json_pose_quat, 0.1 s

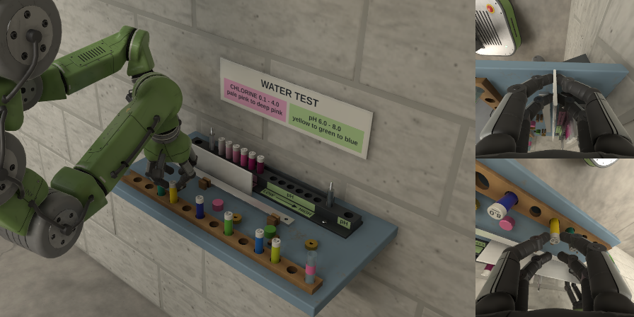R 448 -83 67, 29 21 -93, -57 82 0, 13, tips 19 -14 147, 18 15 147, -18 12 147, -18 -13 146. L 576 87 25, 0 -37 -93, 100 0 0, 0, tips 18 6 146, 18 -8 146, -18 -7 146, -18 6 146. Base. Camera -230 -861 770, 63 56 -54, 66 -75 1
{"right": {"position": [0.448, -0.083, 0.067], "rotation": [0.172, -0.296, 0.938, 0.055], "gripper": 0.013, "thumb": [0.019, -0.014, 0.147], "index": [0.018, 0.015, 0.147], "middle": [-0.018, 0.012, 0.147], "ring": [-0.018, -0.013, 0.146]}, "left": {"position": [0.576, 0.087, 0.025], "rotation": [0.135, 0.693, 0.696, -0.133], "gripper": 0.000, "thumb": [0.018, 0.006, 0.146], "index": [0.018, -0.008, 0.146], "middle": [-0.018, -0.007, 0.146], "ring": [-0.018, 0.006, 0.146]}, "base": [0.000, 0.000, 0.000]}

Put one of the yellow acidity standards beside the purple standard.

{"right": {"position": [0.449, -0.084, 0.083], "rotation": [0.172, -0.296, 0.938, 0.054], "gripper": 0.000, "thumb": [0.019, -0.008, 0.144], "index": [0.018, 0.004, 0.143], "middle": [-0.018, 0.003, 0.143], "ring": [-0.018, -0.005, 0.143]}, "left": {"rotation": [0.136, 0.693, 0.695, -0.134], "thumb": [0.018, -0.012, 0.137], "index": [0.018, 0.019, 0.131], "middle": [-0.018, 0.020, 0.129], "ring": [-0.018, -0.021, 0.128]}}
